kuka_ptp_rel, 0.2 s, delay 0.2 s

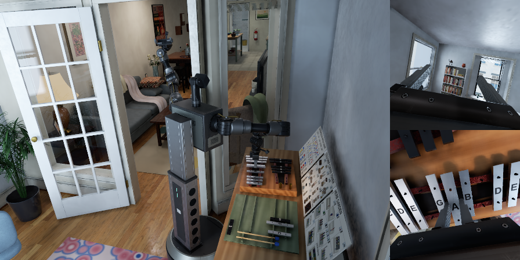R joints 82 39 -113 122 -69 -20 44, 404 -262 103, 0 0 -100, -81 -59 0, 21. L joints 125 50 -4 55 -60 80 139, 176 492 1026, -63 -71 33, -75 66 -3, 110. Torso joints 806. Base. Camera -1086 -1409 1241, 57 71 -40, 76 -64 -6

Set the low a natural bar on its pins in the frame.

R: PTP_REL {A1 0.04, A2 -0.26, A3 0.02, A4 -0.20, A5 -0.10, A6 0.16, A7 0.12}
R: GRIP(11.9)
L: PTP_REL {A1 -0.02, A2 0.30, A3 -0.60, A4 -0.38, A5 0.39, A6 0.64, A7 0.04}
